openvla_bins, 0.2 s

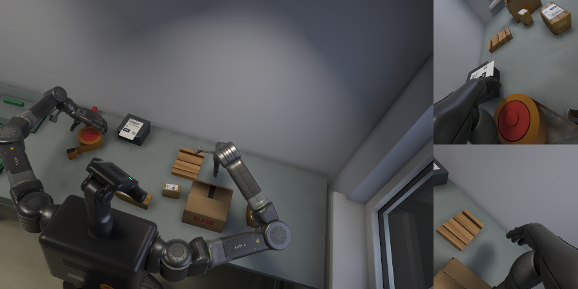R 1 70 1401, -16 61 77, 10 -77 63, 96, tips 15 -12 123, 21 106 124, 4 106 125, -12 107 121, -28 104 102. L -584 -57 1618, -9 62 78, -99 -10 -4, 96, tips 15 27 114, 21 -121 115, 4 -121 116, -12 -121 112, -28 -118 92. Base. Camera 1387, 16 -61 -77

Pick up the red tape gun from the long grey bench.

128 128 128 128 128 128 255 128 128 128 128 128 128 128 128 128 128 128 128 128 128 128 125 138 141 128 128 128 255 128 128 128 128 128 128 128 128 128 128 128 128 128 128 128 128 128 128
